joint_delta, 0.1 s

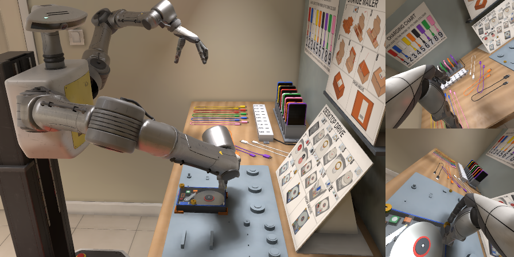R joints 88 61 -109 94 -41 28 123, 605 -126 50, 1 2 -100, 31 95 2, 2, tips 17 37 122, 19 62 123, 7 49 68, -11 47 60. L joints 60 120 -35 137 100 -65 47, 451 418 336, 0 0 -100, -100 0 0, 104, tips 9 10 133, 25 -112 135, 6 -113 135, -11 -113 131. Torso joints 643. Base. Camera 604 -1133 662, -9 92 -38, 100 9 -2

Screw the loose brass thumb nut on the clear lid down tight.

R552508421547479392626498t501511497i502491496m500500500r500500500 L500498503499500496501500 T499 B500500500
